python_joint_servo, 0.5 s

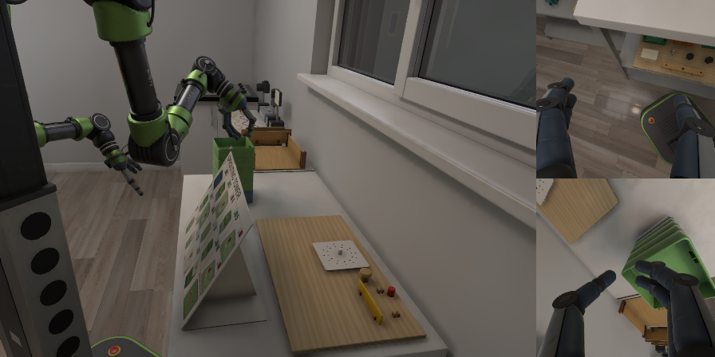R joints -17 7 114 -59 -105 -109, 517 -227 1159, 19 -23 -95, -20 94 -27, 25, tips 0 -21 145, 12 21 146, -12 20 146. L joints 2 -26 110 40 -87 33, 360 132 947, 51 -19 -84, -60 -77 -19, 126, tips 0 75 145, 12 -74 147, -12 -74 147. Torso joints 834. Base. Camera -433 -860 1513, 80 44 -41, 50 -86 5
right.servo_j([-0.289, 0.120, 1.994, -1.032, -1.824, -1.896])
right.gripper.move(0.025)
right.move_thumb(0.000, -0.021, 0.145)
right.move_index(0.012, 0.021, 0.146)
right.move_middle(-0.012, 0.020, 0.146)
left.servo_j([0.036, -0.447, 1.915, 0.697, -1.515, 0.568])
left.gripper.move(0.126)
left.move_thumb(0.000, 0.075, 0.145)
left.move_index(0.012, -0.074, 0.147)
left.move_middle(-0.012, -0.074, 0.147)
torso.move(0.834)
base.move(0.000, 0.000, 0.000)

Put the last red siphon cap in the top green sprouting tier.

right.servo_j([-0.097, 0.068, 2.008, -1.086, -1.817, -1.593])
base.move(0.000, 0.000, 0.001)
